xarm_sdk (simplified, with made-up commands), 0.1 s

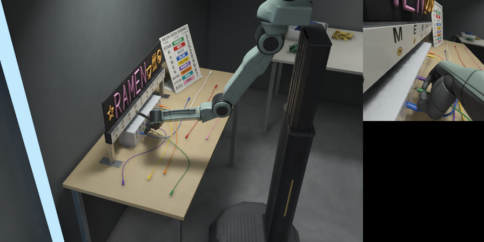R 674 -143 898, 42 -11 -90, -29 -96 -2, 0, tips 22 42 129, 25 66 131, 8 54 78, -14 51 69. Base. Camera 323 1687 2305, 7 -81 -59, -100 -9 0
arm.set_servo_cartesian([673.6, -142.7, 898.2, -178.7, -25.7, -17.4])
arm.set_gripper_position(0)
arm.move_thumb(22.4, 41.5, 128.5)
arm.move_index(24.7, 65.7, 131.2)
arm.move_middle(8.5, 54.0, 77.7)
arm.move_ring(-13.8, 51.3, 69.5)
base.move(0.0, 0.0, 0.0)

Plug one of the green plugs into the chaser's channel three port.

arm.set_servo_cartesian([676.7, -143.4, 898.1, -178.7, -25.7, -17.4])
arm.set_gripper_position(1)
arm.move_thumb(23.2, 45.8, 126.6)
arm.move_index(25.4, 61.7, 129.2)
arm.move_middle(8.5, 54.0, 77.9)
arm.move_ring(-13.8, 51.3, 69.6)
